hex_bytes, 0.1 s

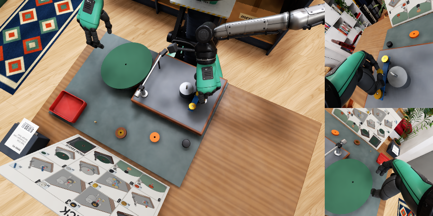R -239 538 435, 0 100 1, -47 1 -88, 48, tips 15 15 125, 24 79 126, 7 79 125, -10 40 66, -21 39 59. L 95 644 253, 0 100 -8, -12 7 99, 4, tips 18 -33 106, 18 -59 108, 6 -45 63, -10 -43 56, -22 -42 51. Base. Camera 1588, -6 95 30, 100 6 0

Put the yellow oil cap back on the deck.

8008008008008008007E58008008008008008008008008008008008008008008008008067FD800800800FFF800800800800800800800800800800800800800800800800800800
